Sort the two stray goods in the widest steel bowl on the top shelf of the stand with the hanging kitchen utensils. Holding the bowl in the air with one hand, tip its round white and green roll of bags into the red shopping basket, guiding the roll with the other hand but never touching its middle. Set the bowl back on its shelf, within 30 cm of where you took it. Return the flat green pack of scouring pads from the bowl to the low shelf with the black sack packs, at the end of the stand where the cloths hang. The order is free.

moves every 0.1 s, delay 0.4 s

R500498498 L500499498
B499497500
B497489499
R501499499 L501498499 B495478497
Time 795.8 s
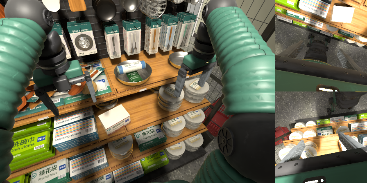C546 R553591339500600500411500454110e544544264 L451588316500600500589500546110e453552244 E473545

B492468496
B489458495
B487450494
B486444494
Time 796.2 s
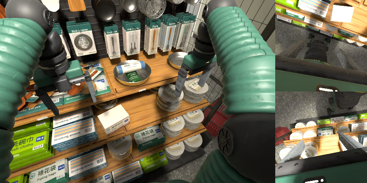C546 R554591339501600500411501454110e547544265 L452588316501600500589499546110e456552246 E473545

B485441493
B484438493
B484437493
B484438493
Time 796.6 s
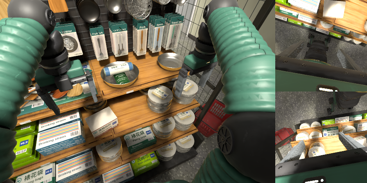C546 R554591339500600500411500454110e546544265 L452588316500600500589500546110e455552245 E473545

L500499499 B485442493
B486447493
B488453494
B490461496
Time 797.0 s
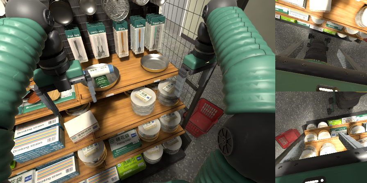C546 R553591339500600500411500454110e541544263 L451588316500600500589500546110e450552244 E473545

B492470497
B495481497
B498491498
B501492499
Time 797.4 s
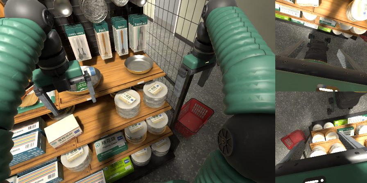C546 R552592338499600500411499454110e542543263 L450588315499600500589501546110e451552244 E473545

B504481498
B507466496
B509454495
R512504506 B511447494
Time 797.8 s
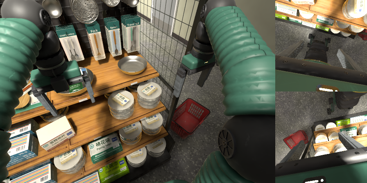C546 R551591338500600500411499454110e542543263 L449588315499600500589501546110e450552243 E473545

B511447493
B509454494
B507466496
B504481498
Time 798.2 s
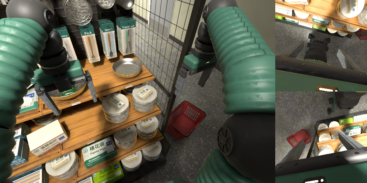C546 R554591340500600500411500454110e546544266 L452588316500600500589500546110e455552246 E473545

hold
hold
hold
hold
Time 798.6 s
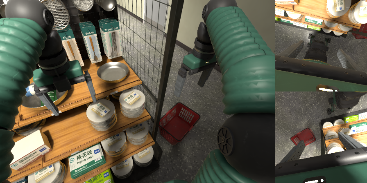C546 R552592338499600499411499454110e541543262 L450588315499600499589501546110e449551242 E473545

hold
hold
hold
hold
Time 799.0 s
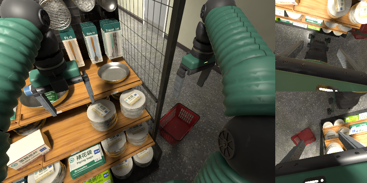C546 R553591339500600500411500454110e545544264 L450588316500600500589500546110e454552245 E473545

hold
hold
hold
E507512
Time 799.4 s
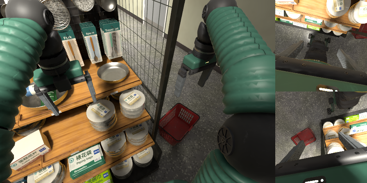C546 R553592339500600500411500454110e544544264 L451588316500600500589501546110e453552244 E473545

E519532
E529548
E528547
hold
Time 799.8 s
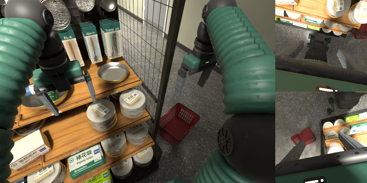C547 R554591339500600500411500454110e544543264 L451588316500600500589500546110e453552245 E473546

hold
hold
hold
hold
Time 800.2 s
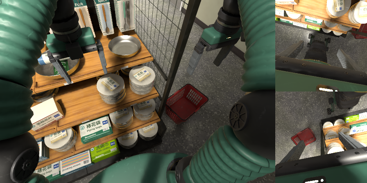C556 R565587336500600500407500464110e548539262 L461584324500600500593500536110e455548252 E479556

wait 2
R497502498500500500497 L497500500501498500500
R494507497 L494502503501496499494
R489516496500500500488 L488505507502492499500
R484524495500500500475 L483508511504488498492
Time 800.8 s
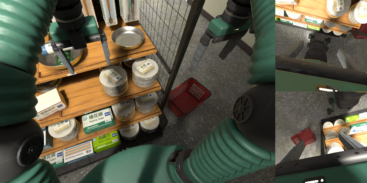C558 R567586335500600500406500465110e549539262 L463583325500600500594500535110e456547254 E480557

R480530494 L479510514505485498500
R479532493501500500487 L476511515505484498494
R479533493 L476512516505483498500
R479533494500500500486 L476512517505483498494
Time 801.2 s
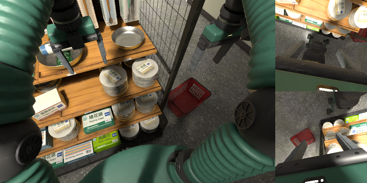C558 R564592334500600499406500465088e548538260 L459585327501600502590499543098e455547254 E480557

R479533494 L475511517505483498500
R479534494500500500486 L475511517506483498495
R479534493 L475511517506483498500
R479533493501499500487 L476511516505483498494
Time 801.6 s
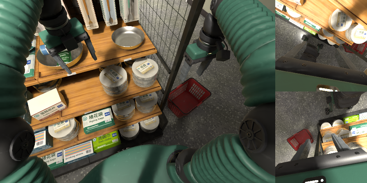C558 R555607332500600500406500465062e547538255 L450590335502600509577492563086e452547254 E480557

R478533494 L476512517505483498500
R479533494501500501487 L475512517506483498494
R479533493 L475511516506483498500
R479533493500500500492 L475511516505483498494
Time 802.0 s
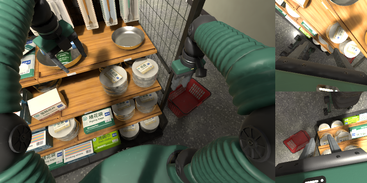C558 R545624330501600500406500465028e547538253 L438597343502598518556484581075e449548256 E480557

R480531494 L476511517505483498500
R483528495500500500495 L475512517505482498494
R488519496 L475511516506483498500
R492511497 L475511516506483498495
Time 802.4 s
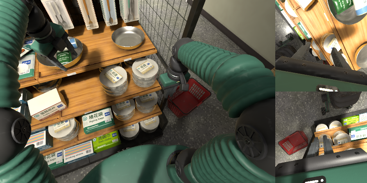C558 R538637327500600500406500465008e546538255 L429602350500597524536477590063e447549258 E480557

L475511516505483498500
R499500498 L476511517505483498494
L475511517506483499500
L476511516506483499495
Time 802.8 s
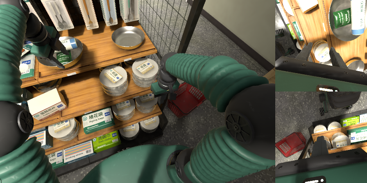C558 R531648326501600500406500465000e545538261 L417608358496595532508469595052e444553263 E480557

L477510514505484498500
L480508513504486498500
L485505509503490499500
L492503505502494500500
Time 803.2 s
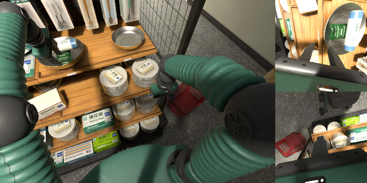C558 R531649325500600500406500465000e545538261 L408613365491593536487463592041e442557267 E480557

L497500501
hold
hold
hold
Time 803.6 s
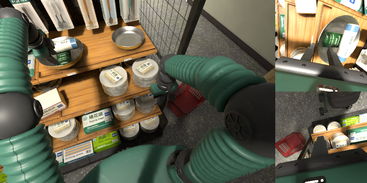C558 R531649325500600500406500465000e545538261 L400617370486591538469460586041e440561271 E480557

hold
hold
R501498499 L501497498
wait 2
R500498499
hold
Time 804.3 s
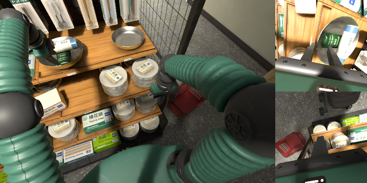C558 R531649325500600500406500465000e545538261 L400617370486591538469459586041e440562272 E480557

L500499499501500500497
L500501499
L501506499500500500497
L500514501
L499522503500500500496
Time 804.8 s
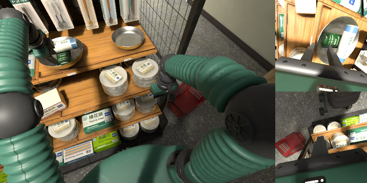C558 R531649325500600500406500465000e545538260 L400616370486591539469459586041e440562272 E480557

L498527505
L498528507
L497527507
L497523507
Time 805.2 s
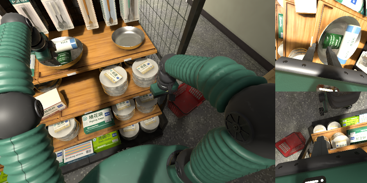C558 R531648325500600500406500465000e545538261 L400621371486591539469459585031e440561272 E480557

L497520508
L497517508
L498513506
L499509503
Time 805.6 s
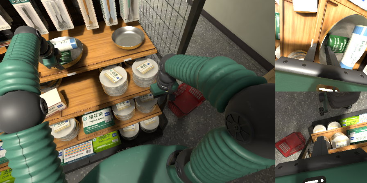C558 R531649325500600500406500465000e545538260 L399633374486591539468459585031e439565275 E480557

hold
L500500499
hold
L500498499501500500469
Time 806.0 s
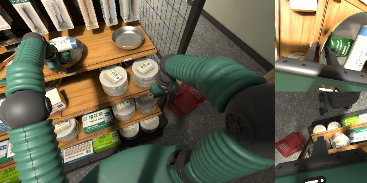C558 R531649325500600500406500465000e545538260 L398641377486591539468459585031e438570278 E480557

hold
L500498499500500500500
hold
hold
hold
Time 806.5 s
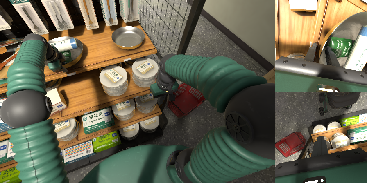C558 R531649325500600500406500465000e545538260 L397641377486591540469458585024e438570278 E480557

hold
hold
L501495497
L501490495
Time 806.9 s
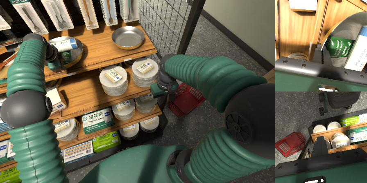C558 R531649325500600500406500465000e545538260 L397641377486591539468459585003e438571279 E480557

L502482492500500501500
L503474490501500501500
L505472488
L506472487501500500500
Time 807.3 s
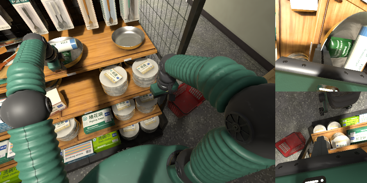C558 R531649325500600500406500465000e545538260 L398641376486592538468460586003e438570278 E480557

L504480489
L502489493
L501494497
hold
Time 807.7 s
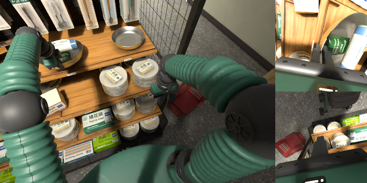C558 R531648325500600500406500465000e545538261 L399630372486592537468460586010e440564274 E480557

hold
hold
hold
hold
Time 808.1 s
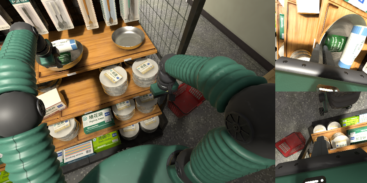C558 R531649325500600500406500465000e545538260 L400628370486592537468461586013e440562272 E480557

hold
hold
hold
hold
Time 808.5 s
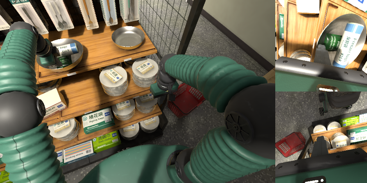C558 R531649325500600500406500465000e545538261 L400628370486592537468461586000e440562273 E480557

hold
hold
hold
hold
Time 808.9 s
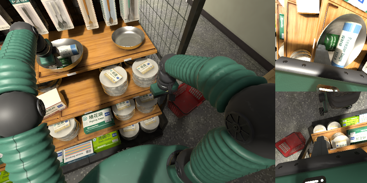C558 R531649325500600500406500465000e545538260 L400628370486592537468461586000e440562273 E480557

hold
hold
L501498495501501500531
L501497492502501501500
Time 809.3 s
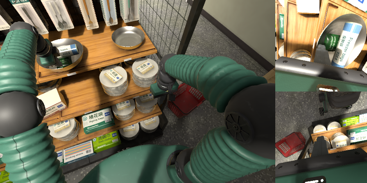C558 R531649325500600500406500465000e545538260 L400628370486592537468461586000e440562273 E480557

L502496489
L502497489501500500500
L501498493
hold
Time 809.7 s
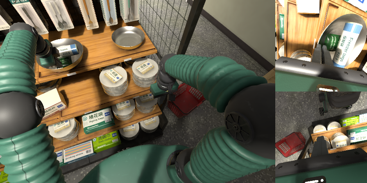C558 R531649325500600500406500465000e545538260 L400628368486591538469459586020e441560270 E480557

hold
hold
hold
L500501500
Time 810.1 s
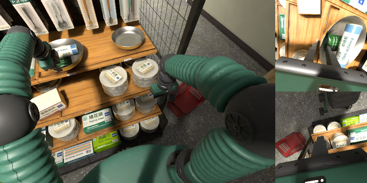C558 R531648325500600500406500465000e545538261 L401627366486591539469458586031e442558268 E480557

L500505502
L499510504
L498514506
L497516507
L497517507
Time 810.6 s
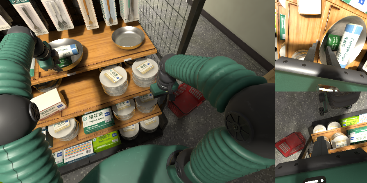C558 R531649325500600500406500465000e545538261 L401628366486591539469459586031e441558269 E480557

L497516507
L497515506
L498511504
L499506502500500500469
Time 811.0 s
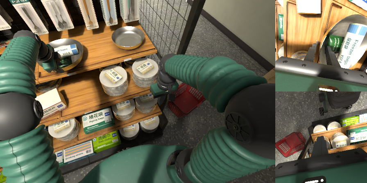C558 R531649325500600500406500465000e545538261 L400635369486591539469459586031e440562272 E480557

L500502501
hold
L500498499
hold
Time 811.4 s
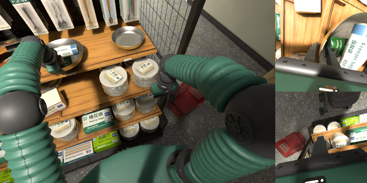C558 R531649325500600500406500465000e545538260 L399641372486591539469459586030e439565275 E480557

hold
hold
L500494498
L500489497
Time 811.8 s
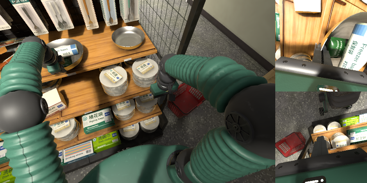C558 R531649325500600500406500465000e545538260 L399641372487591538469459586003e439566275 E480557

L500481497
L501475496501500501500
L503471494
L503472494
L502477495502500500500
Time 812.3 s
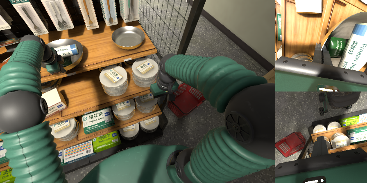C558 R531649325500600500406500465000e545538260 L399640371487592537469461587003e439565275 E480557

L501484496
hold
hold
L501496500
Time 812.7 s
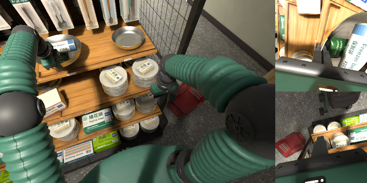C558 R531648325500600500406500465000e545538260 L400630369487592536469462587003e440563273 E480557

hold
hold
L500496499503500501500
L500496497503501501500
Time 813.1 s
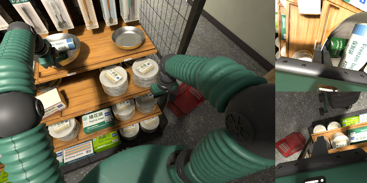C558 R531649325500600500406500465000e545538260 L400628368487593535469462587003e440562272 E480557

L501495493503502501500
L503495485502503501500
L504495475502505501500
L505494464502507501500
